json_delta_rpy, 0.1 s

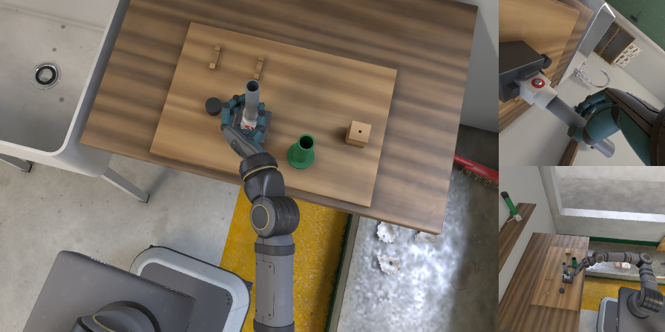R 540 -80 180, 99 1 -17, -1 100 0, 21, tips 13 22 104, 20 55 105, 6 56 105. Base. Camera 259 -181 961, 22 8 -97, 35 -94 0

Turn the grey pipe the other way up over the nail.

{"arm": {"position": {"x": 0.3, "y": 0.2, "z": 2.0}, "grip": 0.07}}
